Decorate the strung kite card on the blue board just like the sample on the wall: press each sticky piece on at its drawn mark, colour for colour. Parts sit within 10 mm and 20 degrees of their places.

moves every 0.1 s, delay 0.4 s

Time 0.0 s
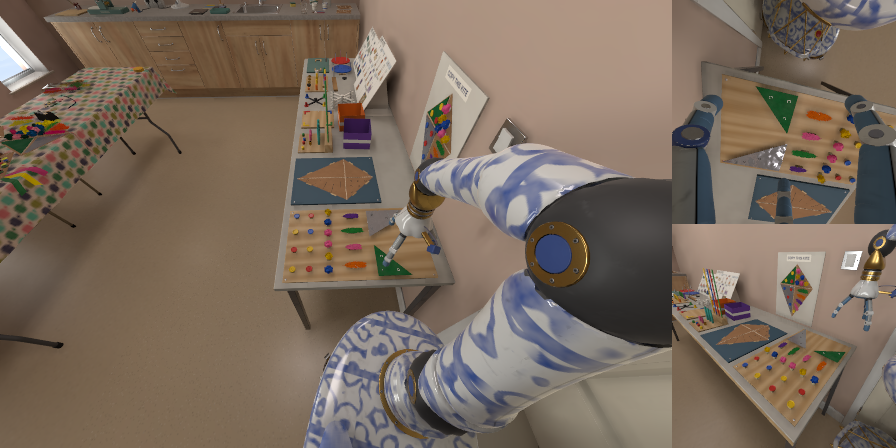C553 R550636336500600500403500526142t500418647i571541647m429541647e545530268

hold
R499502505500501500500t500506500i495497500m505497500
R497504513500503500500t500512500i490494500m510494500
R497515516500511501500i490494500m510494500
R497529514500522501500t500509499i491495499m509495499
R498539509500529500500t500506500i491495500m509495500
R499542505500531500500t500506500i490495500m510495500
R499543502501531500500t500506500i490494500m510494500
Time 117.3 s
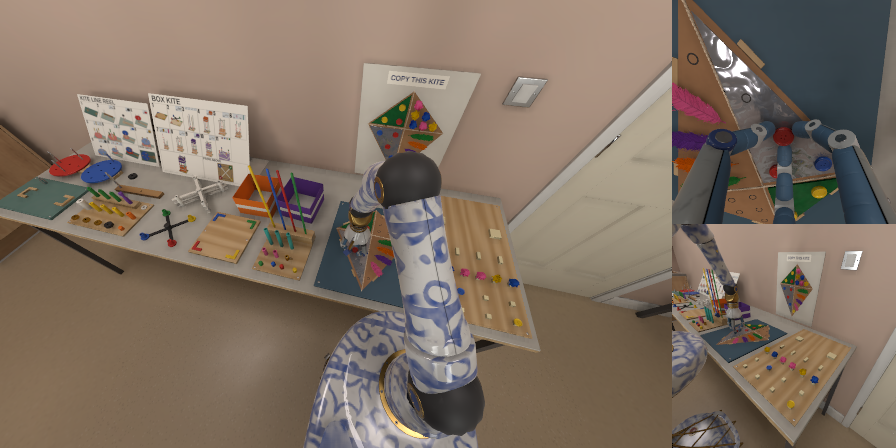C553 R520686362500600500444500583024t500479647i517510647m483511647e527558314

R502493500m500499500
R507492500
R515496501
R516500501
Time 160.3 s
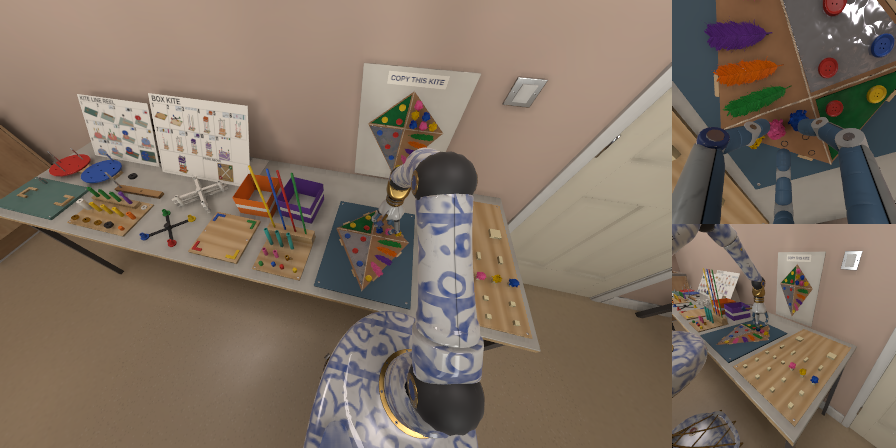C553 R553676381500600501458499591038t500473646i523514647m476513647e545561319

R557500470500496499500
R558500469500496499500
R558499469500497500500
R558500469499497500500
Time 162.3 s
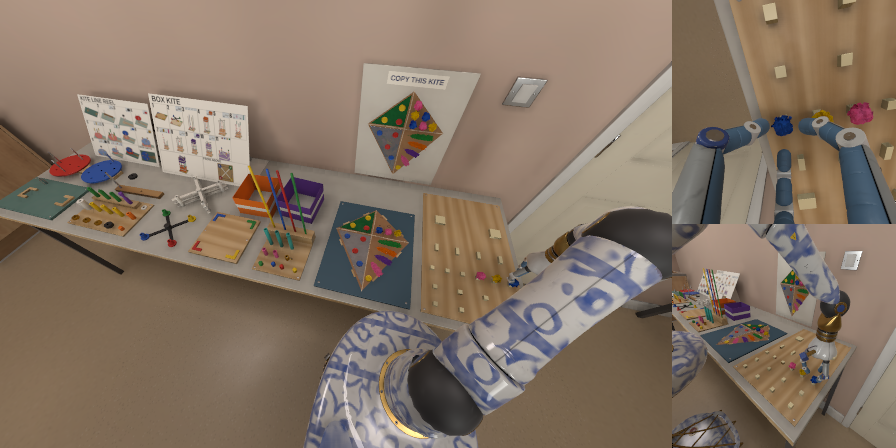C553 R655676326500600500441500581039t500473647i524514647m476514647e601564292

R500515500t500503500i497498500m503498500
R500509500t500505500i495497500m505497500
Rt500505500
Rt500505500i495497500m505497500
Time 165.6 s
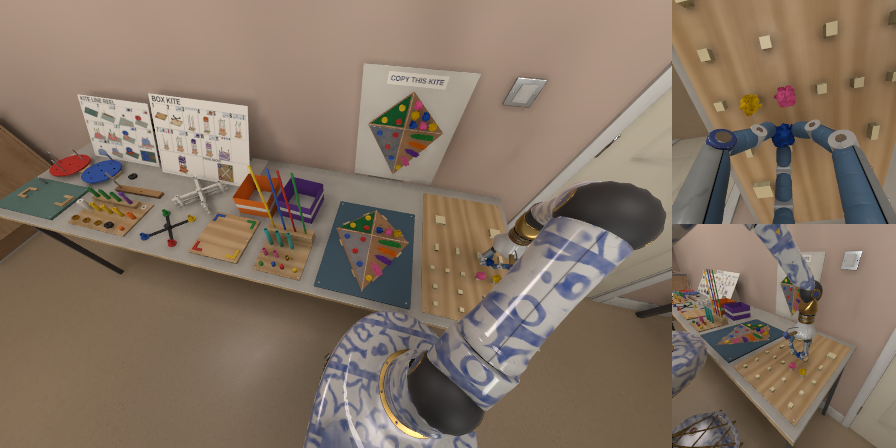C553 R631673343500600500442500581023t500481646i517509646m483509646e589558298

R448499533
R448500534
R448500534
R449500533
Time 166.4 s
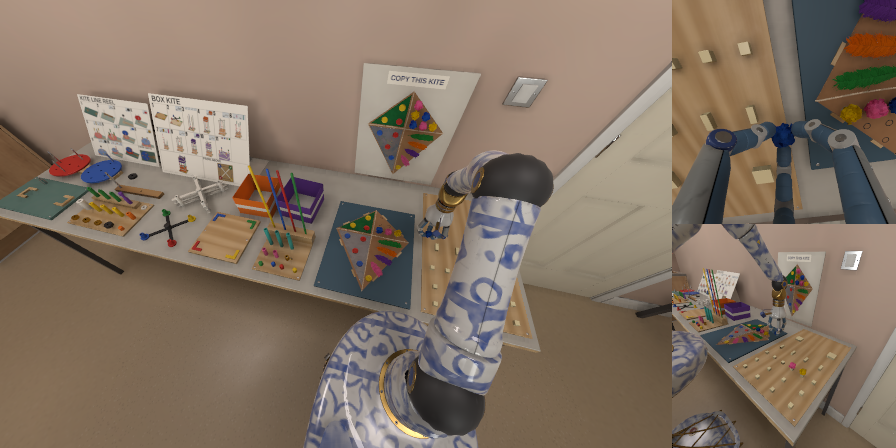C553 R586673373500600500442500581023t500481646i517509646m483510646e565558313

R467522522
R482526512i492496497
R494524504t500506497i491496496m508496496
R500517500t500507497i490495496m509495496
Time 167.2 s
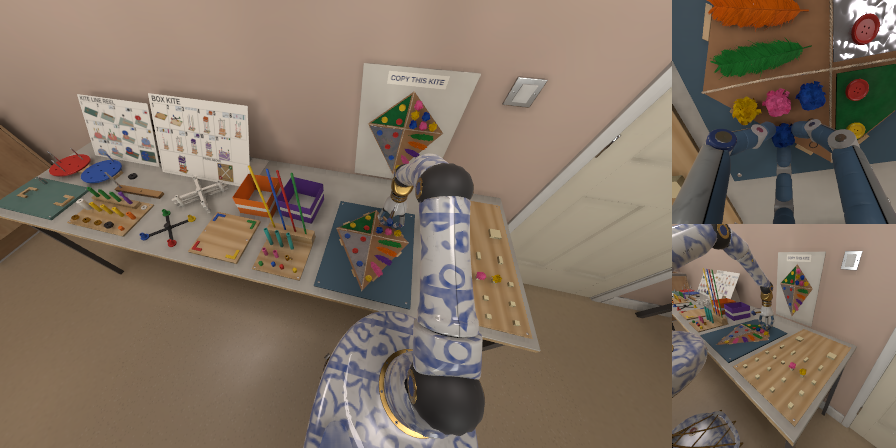C553 R557684392500600500442500581022t500481646i517509646m483510646e550573327

Rt500506498i491495497m509495497
R500500500i491495496m509495496
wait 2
Rt500507497
R500500500
hold
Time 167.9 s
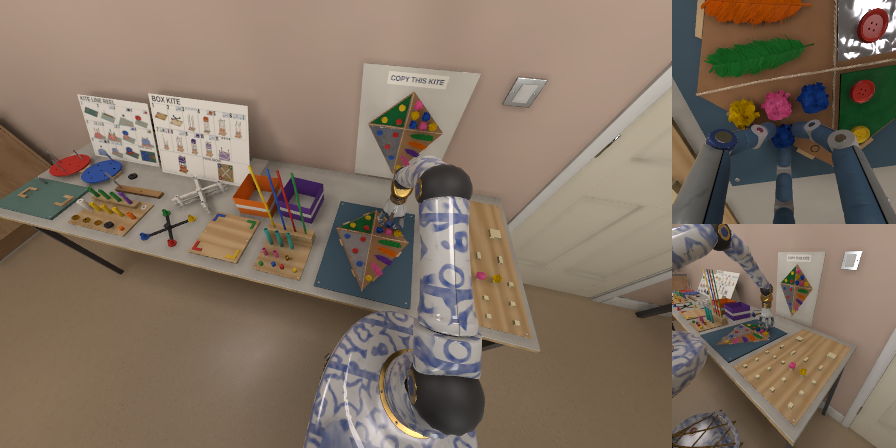C553 R557685392500600501442499581022t500481646i516509646m483510646e550574327

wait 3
Rt500503499i496498498m504498498
Rt500499500i500500501m500500501
Ri501500500m499501500
Rt500498500i501501500m499501500
Rt500498499i502501499m498501499
Rt500497500i503502500m497501500
Rm497501500
Ri503502500m498501500
R500494500t500499500
R501485499i501501500
R509478493t500496500i503502500m497502500
R521473485
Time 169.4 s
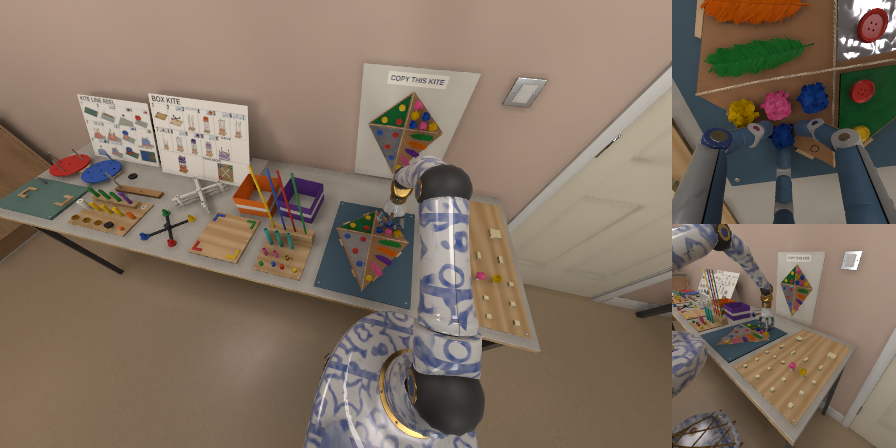C553 R557686392500600501441500581030t500477646i520511646m480511646e550574327

R534478476
R545489468499501500500
R551497464499502500500
R552499464500502500500
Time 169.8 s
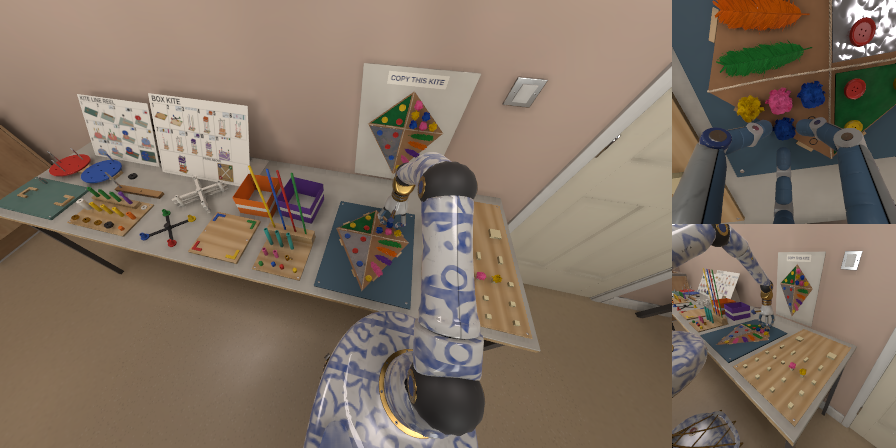C553 R559680391500600501442500581034t500475646i522512646m478512646e551570325

R552500463
R551500463499502500500
R551500464
R551500463499502499500
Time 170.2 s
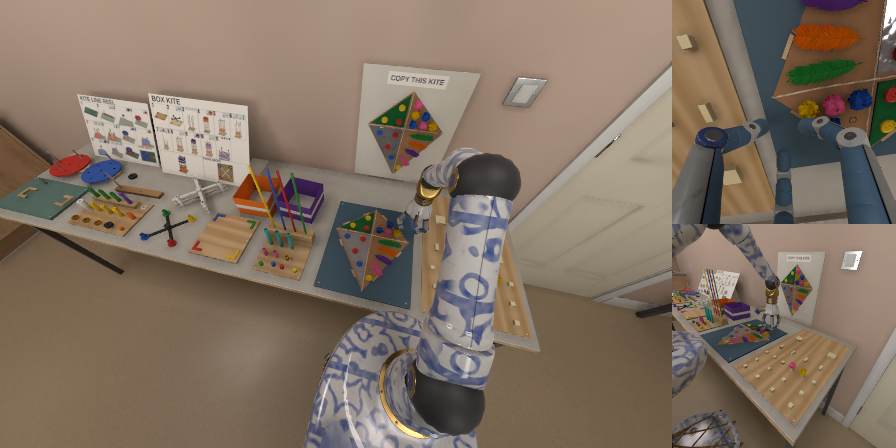C553 R577674378500600501443499582039t500473646i524514646m476514646e560560317

R552500463500502499500
R552499463
R552500463500501500500
R552500463499502500500
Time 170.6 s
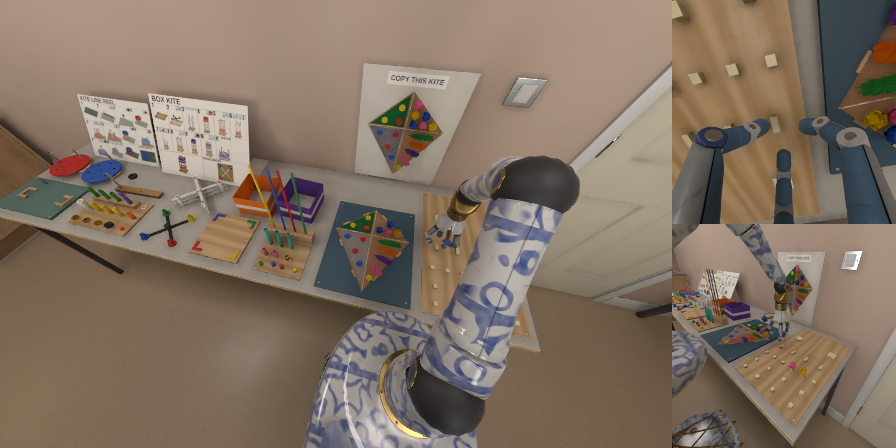C553 R599674362500600501445499583039t500473646i524514646m476514646e572556309

R548501466
R542501470500501500500e519506488
R532503477
R521505485500501499500
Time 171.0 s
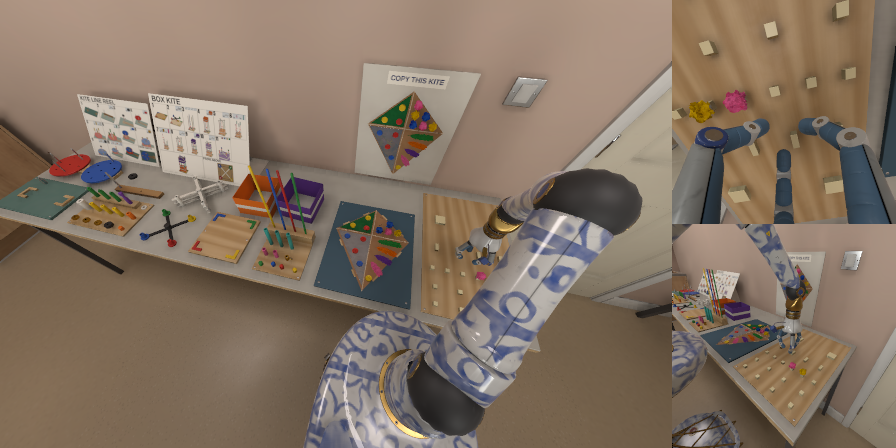C553 R621674346500600501446499584039t500473646i524514646m476514646e584555300

R511504492
hold
hold
R500501500
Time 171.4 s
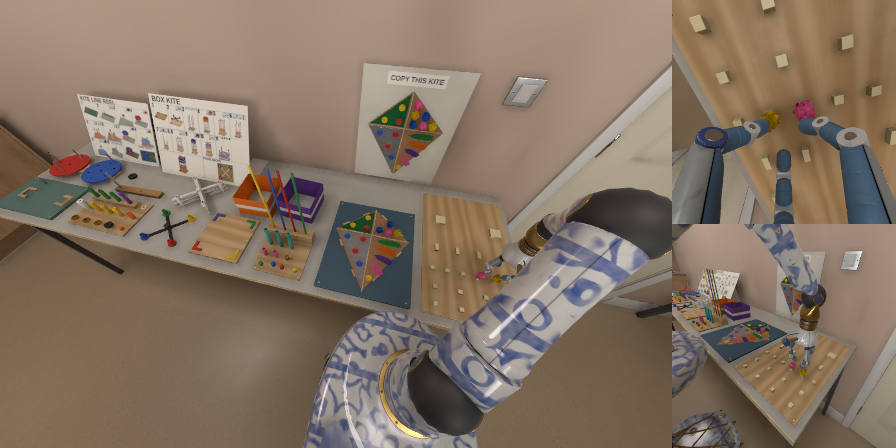C553 R639675332499600500448499585039t500472646i524514646m476514646e593558295

R500508500
R500515500
R500517501
R500515501t500501500i498499500m502499500
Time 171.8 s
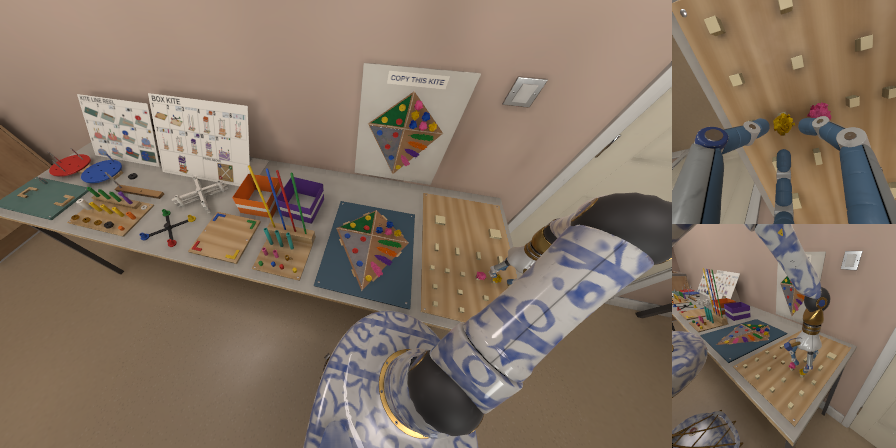C553 R642676330500600500449500586039t500472646i524514646m476514646e594559294

R499508500t500504500i496498500m504498500
hold
R500500500i496498500m504498500
Rt500504500i496498500m504498500
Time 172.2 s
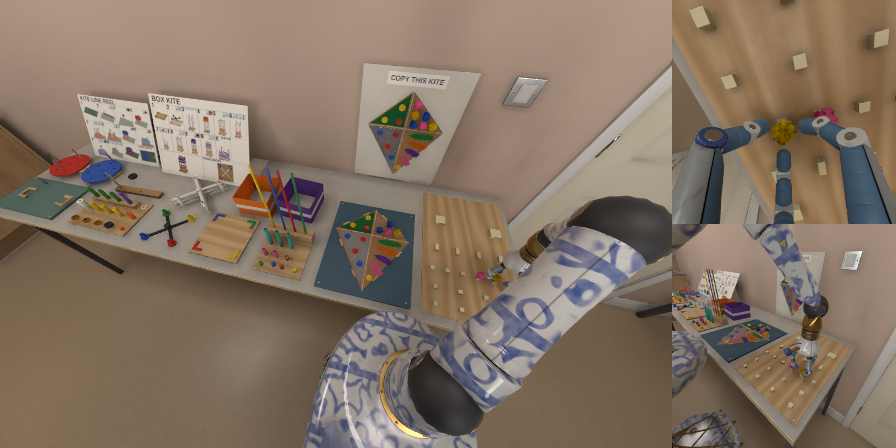C553 R642682330500600500449500586039t500472646i524514646m476514646e596562295

Ri496498500m504498500
Rt500504500i496498500m504498500
Rt500498500i496498500m499500500
Rt500498500i496498500m499500500
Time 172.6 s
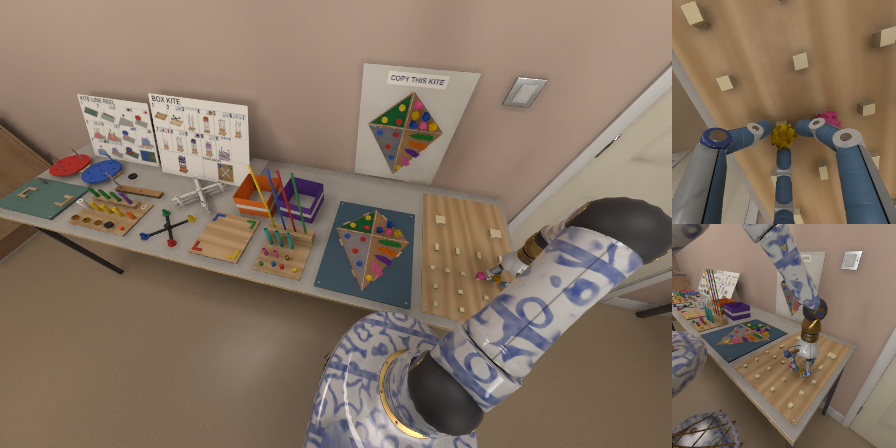C553 R642684330500600500449500586031t500476646i520511646m480511646e597563296

Rt500503499i497498498m504498498
Rt500507498i493496496m509495496
Rt500506498i496497497m507496497
Ri495497498
Rt500505498i495497498m506496498
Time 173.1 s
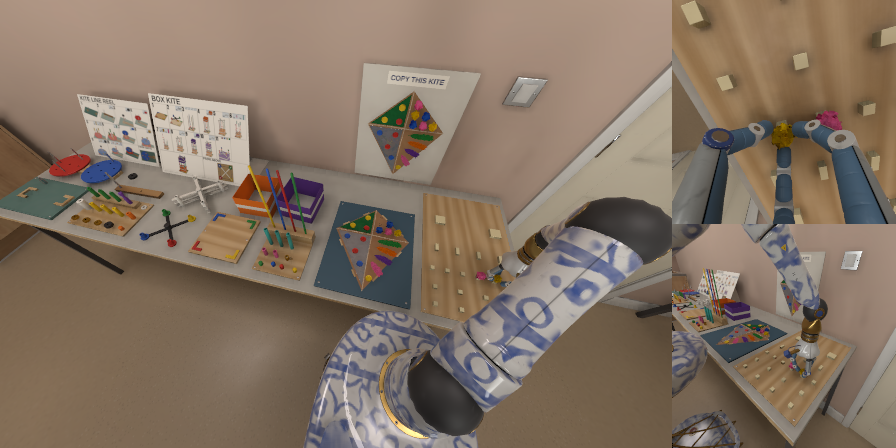C553 R642683330500600500449500586027t500477646i516509647m481511647e597563296

R500499500
R500492500
R500485500
R499483500
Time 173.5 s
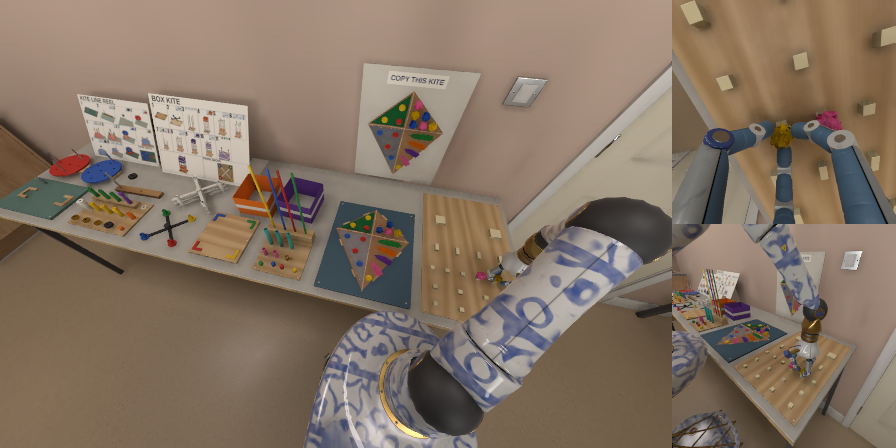C553 R642684330500600500449500586023t500478646i515509646m483510646e597563296

R499486500
R500492500
hold
hold
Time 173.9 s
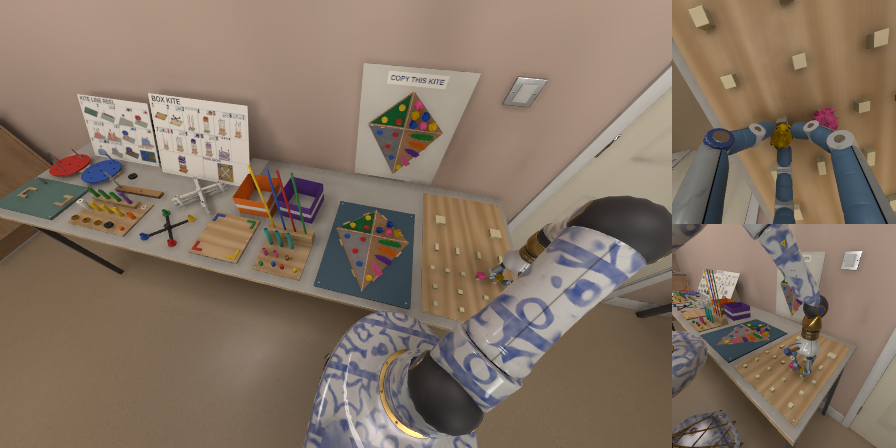C553 R642680330500600500449500586023t500479646i515509646m484510646e596561295

hold
R493494504
R484489511t500505498i496498498m505495497
R470491520
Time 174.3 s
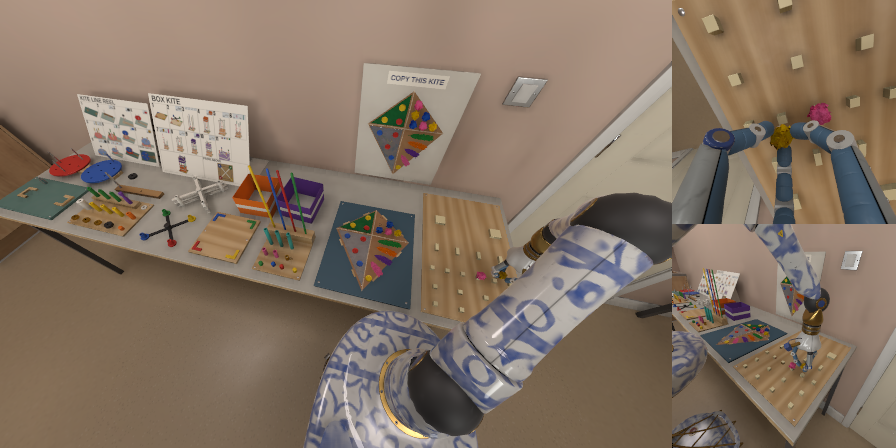C553 R642677330500600500449500586022t500479646i515508646m484510646e594559294

R458495528
R450497533
R446498536t500506498m506495497
R445500536
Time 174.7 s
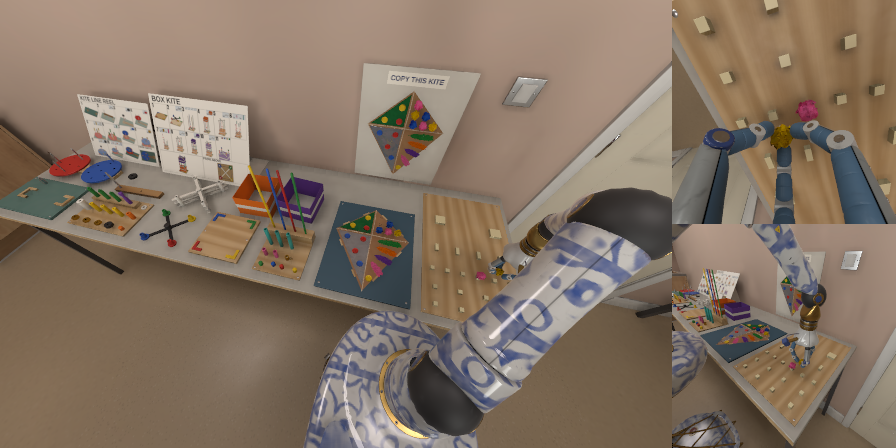C553 R637674334500600500449500586022t500479646i515508646m483510646e592557295

R445500537500500501500
R445500537m507495497
R445500536i495497498
R444500537t500506498m507495496
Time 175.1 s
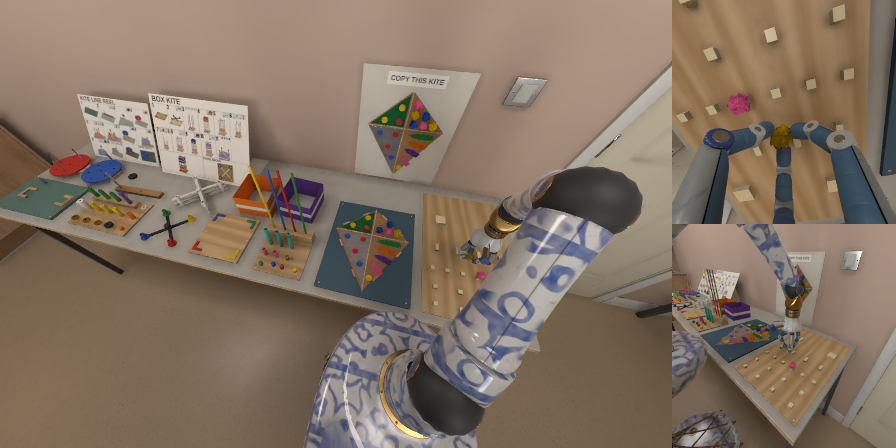C553 R615673348501600500449500586022t500479646i515508646m483509646e581554301

R445500536
R446500536m508494496
R446500536
R445500537t500507497i494497497
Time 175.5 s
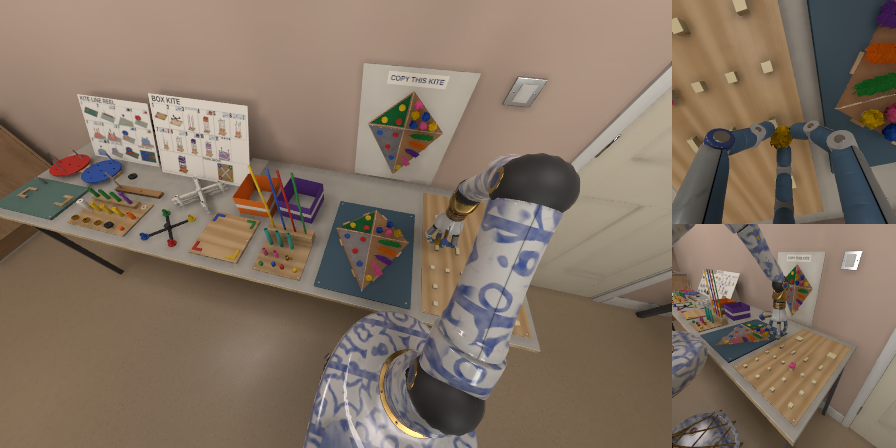C553 R591673365500600500449500586022t500479646i515508646m483510646e569555309

R446501536
R451509532i493496497m508494496e472524520
R458518527500500500500i494496497
R475525517
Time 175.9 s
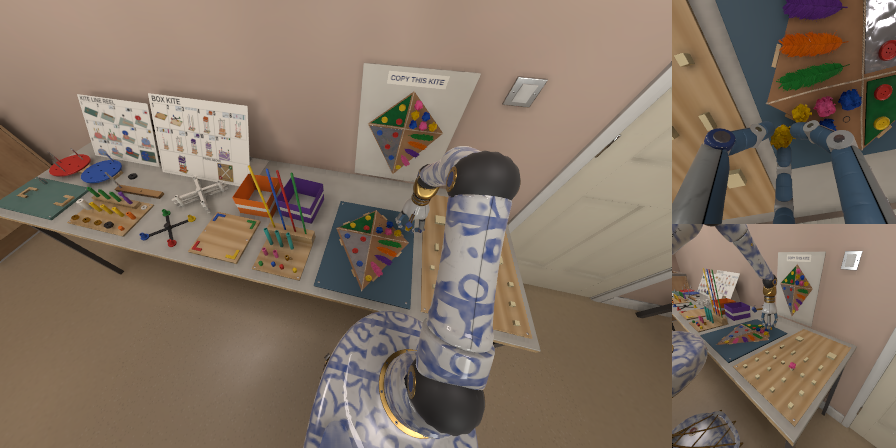C553 R568673381500600500449500586022t500479646i515508646m484509646e557559317

R492527506
R501521500501500501500
R501512499
R501504500
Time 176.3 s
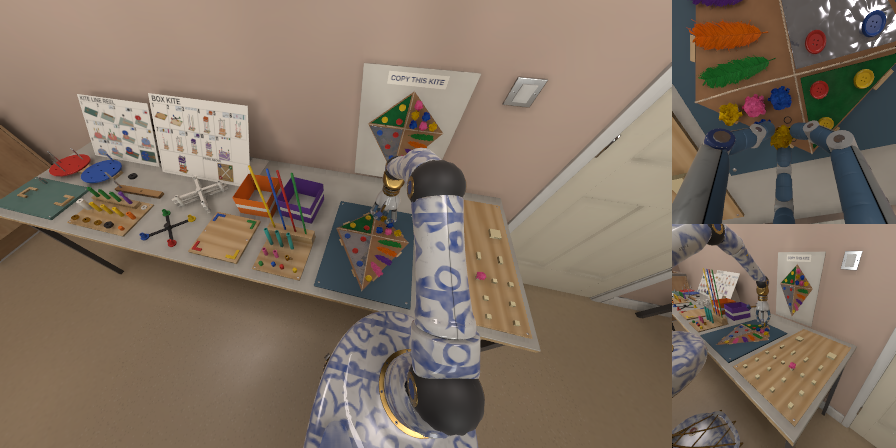C553 R548678394501600499449501586021t500480646i515508646m484509646e545570325

hold
hold
R501502499
R501503499
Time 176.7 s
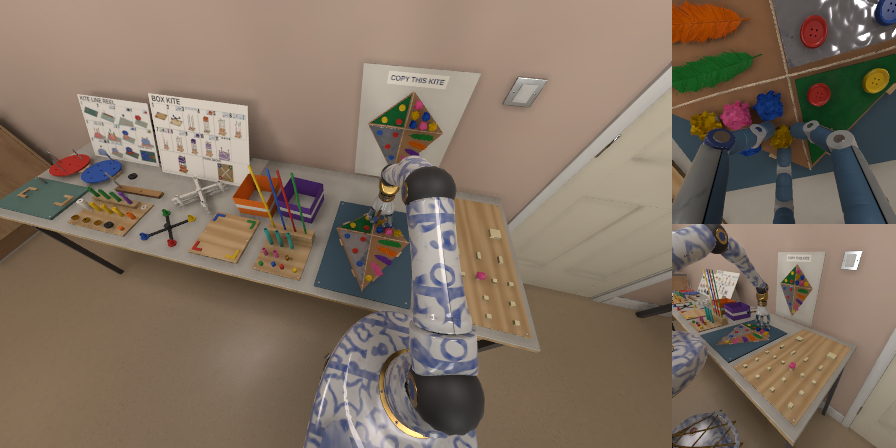C553 R547686395500600500449500586021t500480646i515508646m484510646e544576329

hold
hold
R500500500
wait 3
R500500500
Ri494497498m509494496
hold
hold
Rt500505498i496498498m506495497
Rt500501499i499499499m502499499
Rt500499500i501500500m499500500
Rt500499500i501501500m499501500
Rt500498500i502501500m498501500
Rt500498500i502501500m498501500
Rt500497500i503501500m498501500
Ri502501500
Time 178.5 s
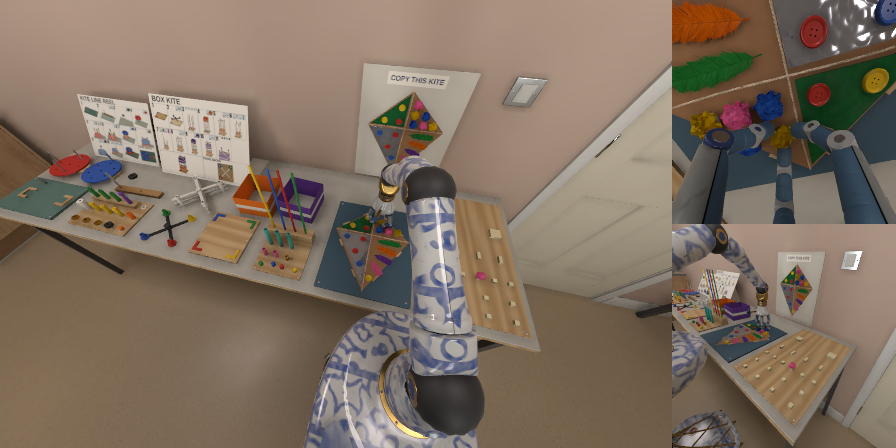C553 R547685395500600500449500586024t500479646i515509646m483510646e544576328

Rt500499500i504502500m498501500
Ri504502500m498501500
R500498500m498501500
R501491500t500500501
R504483497t500497501i503502501m497501500
R514475490500499500500m497501500
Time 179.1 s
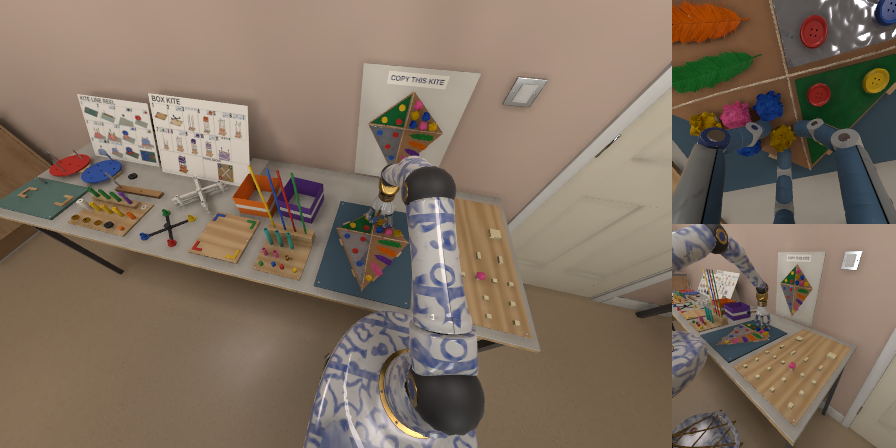C553 R547686395500600500449500586031t500475646i519511646m480512646e544576328

R525473481500498500500
R538482472500497500500i501501500
R546493466500497500500
R550499464499496500500
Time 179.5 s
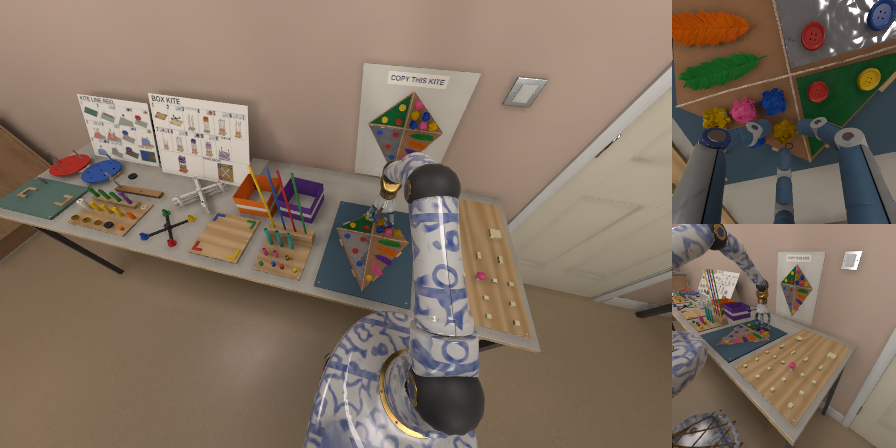C553 R548681394500600500448500586036t500474647i523513646m478513646e545573327

R550500463499496500500
R550500463500496500500
R550499463500497499500
R551499463499497499500
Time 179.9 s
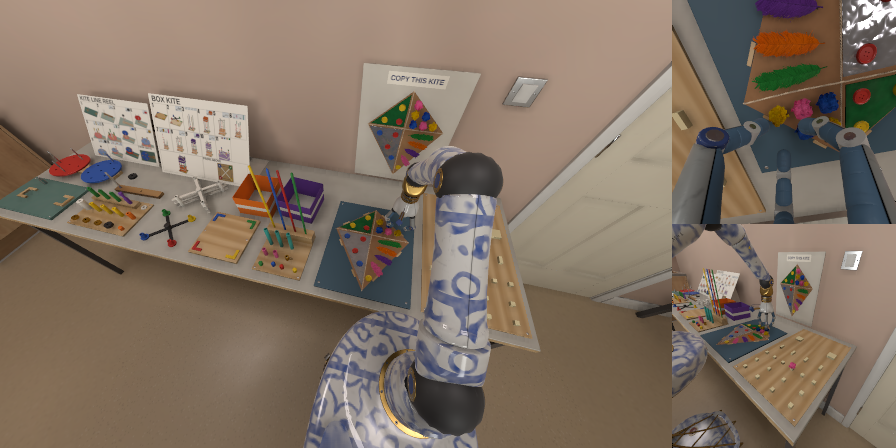C553 R565674381500600501445499583040t500472647i524514647m476514646e553562319

R550500463499496500500
R550500463500496500500
R550500464500496500500
R550500463499496500500
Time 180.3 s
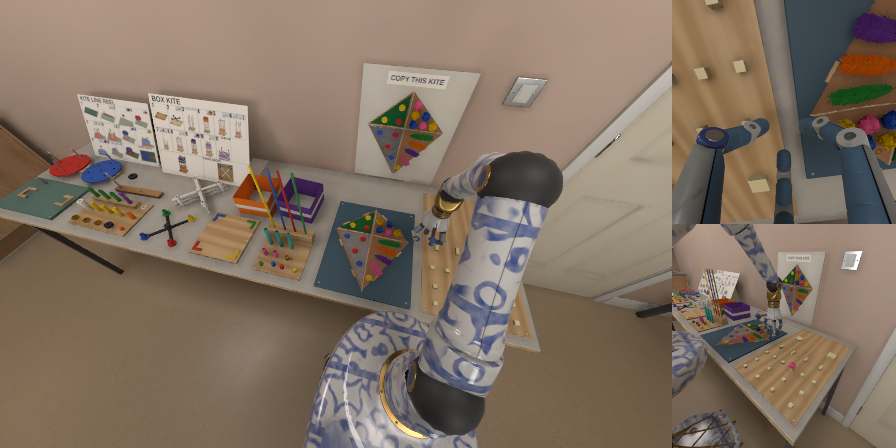C553 R587674365500600501440499580040t500472647i524514647m476514646e565555311

R549500464499497499500
R544501467500497499500
R536502473500497500500
R526504482
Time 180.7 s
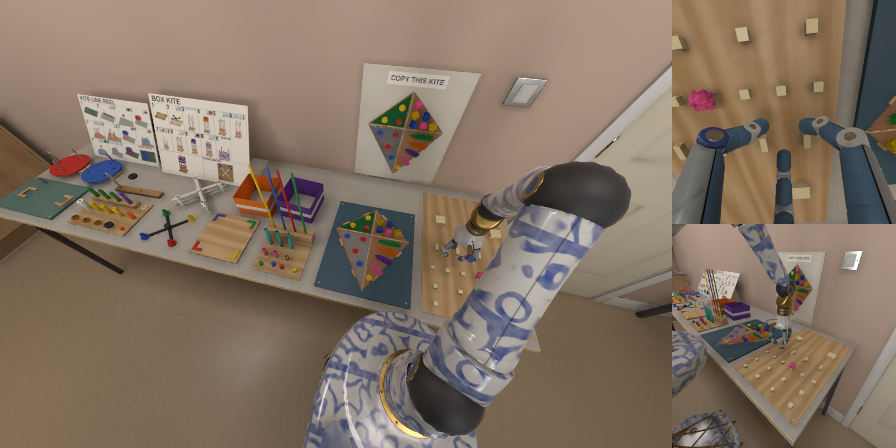C553 R609674348499600501435499576040t500472647i524514647m476514646e577553302

R516504489
R507503495
hold
hold
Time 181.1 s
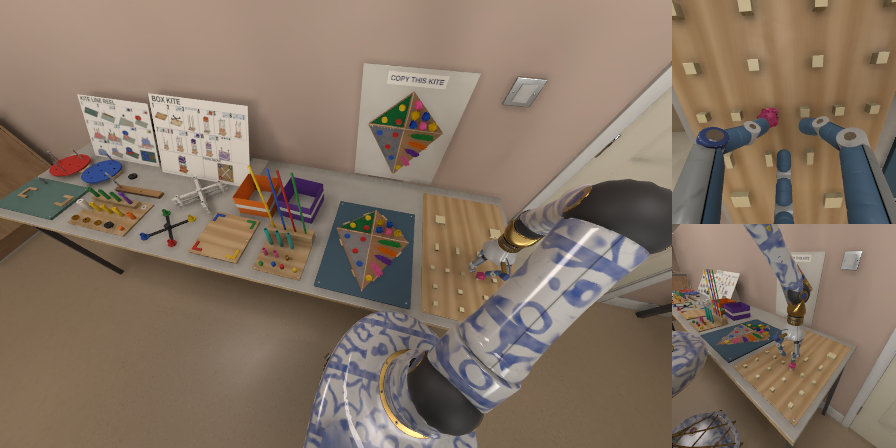C553 R626675335499600500432499573040t500472647i524514647m476514646e587554295

R499501500
R500508500e499504506
R501515500
R501517501
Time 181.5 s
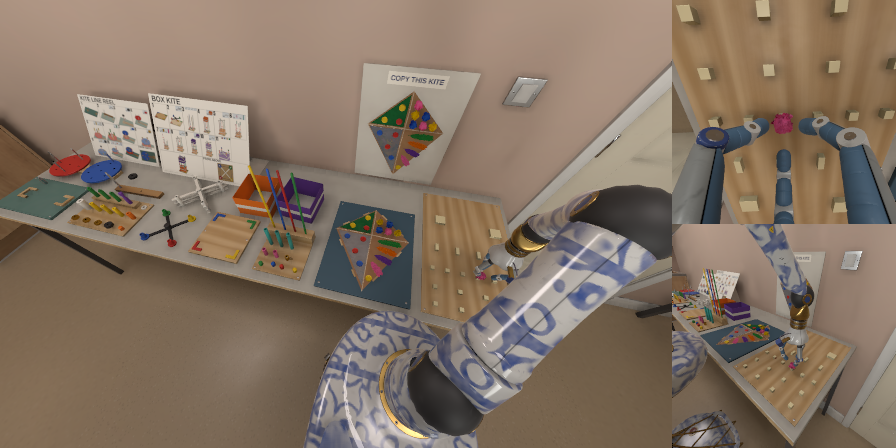C553 R629676333499600500432500573040t500472647i524514647m476514646e590555293

R500514500t500503500i497499500m502499500
R499508500500500499500t500505500i495497500m504498500
Rt500505500
Rt500505500i496497500m504498500
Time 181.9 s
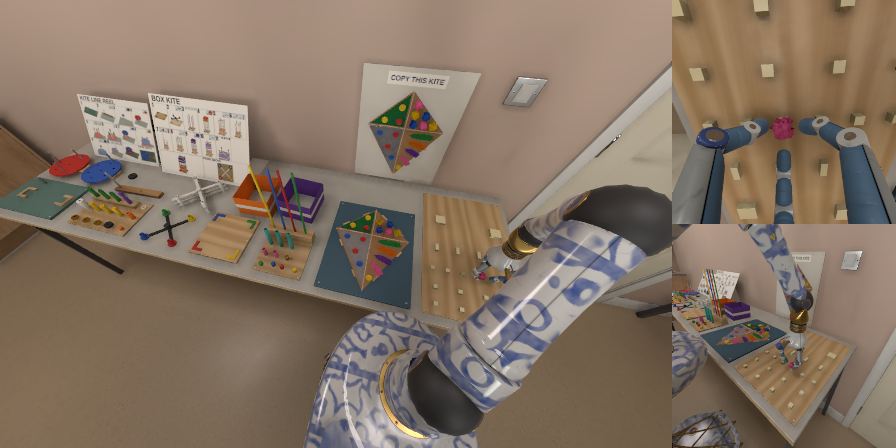C553 R630680333499600500432500573040t500472647i524514647m476514646e590557295

Rt500505500i495497500m504498500
Rt500505500m504498500
Rt500501500i495497500m504498500
R500500500t500503499i497498499m502498499
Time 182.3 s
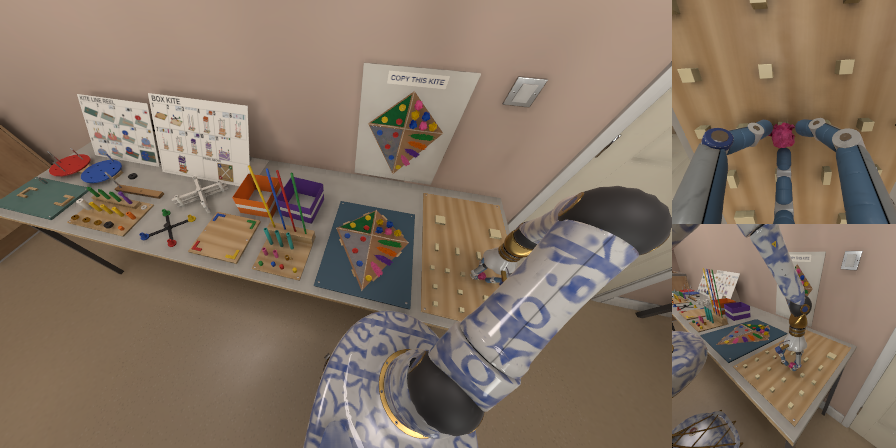C553 R629683333500600500432500573031t500477647i520512647m479512646e591559297

Rt500506497i493496496m506496497
Rt500509496i490494494m510494495
hold
hold
R500498500
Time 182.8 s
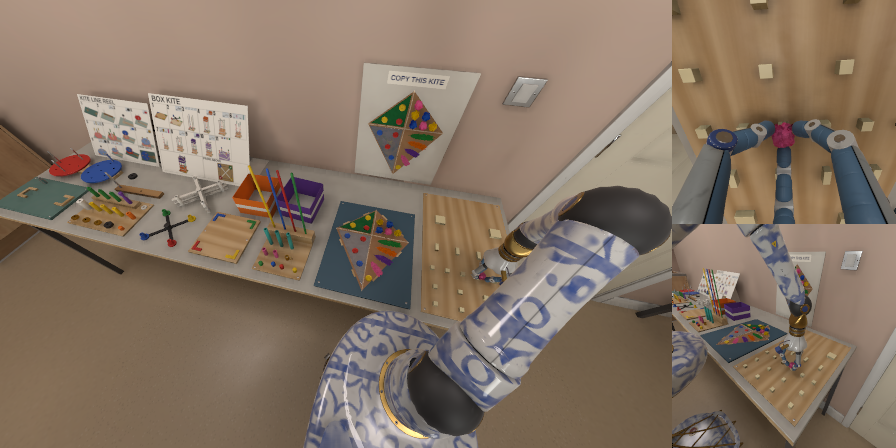C553 R629683333500600500432500573025t500479647i517510647m481511647e591559297

R500492500i492495496
R500485500
R500484500
R500486500
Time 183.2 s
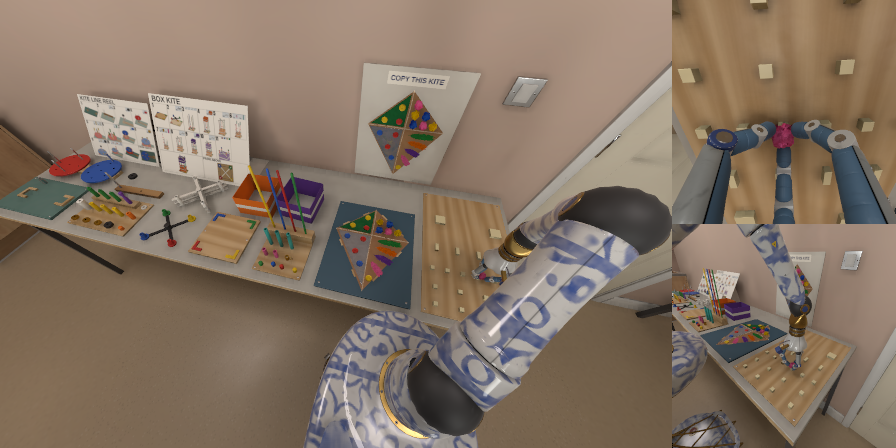C553 R629683333500600500432500573023t500481646i516509646m482510646e591559297

R500492500
hold
hold
R494495505
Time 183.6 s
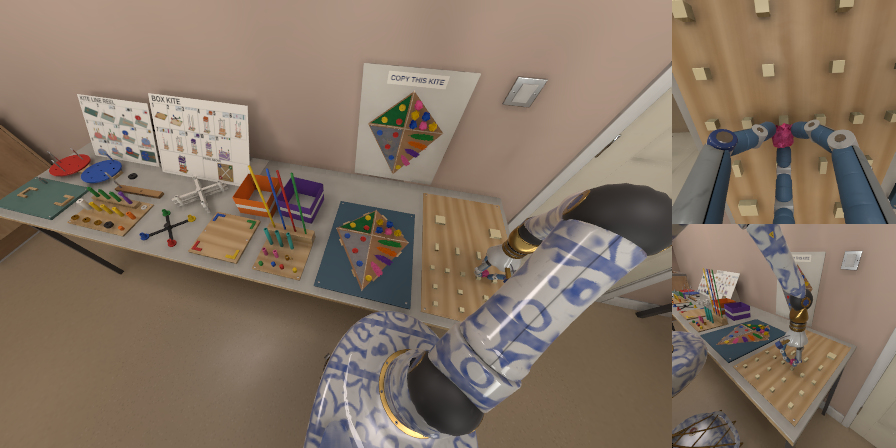C553 R629678333500600500432500573022t500481646i516509646m483510646e590556295

R486490512
R475490521
R465494530
R458497537
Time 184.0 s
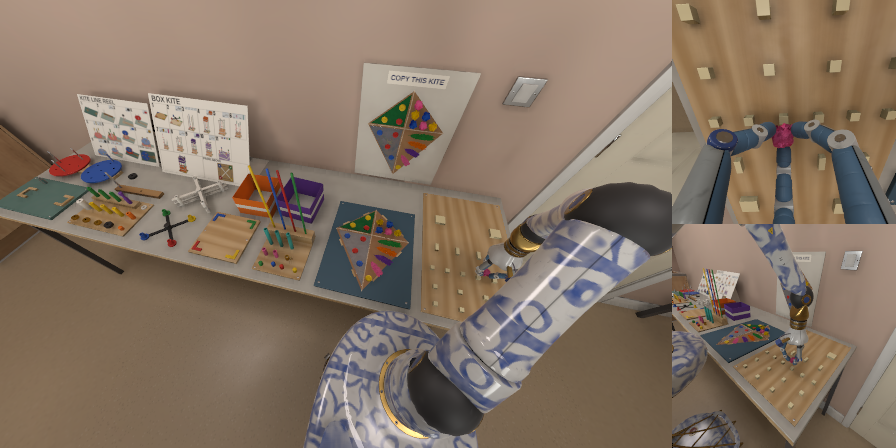C553 R629676333500600500432500573022t500481646i516509646m483510646e589555295

R454499541
R452500541500500501500
R452500541
R452500541
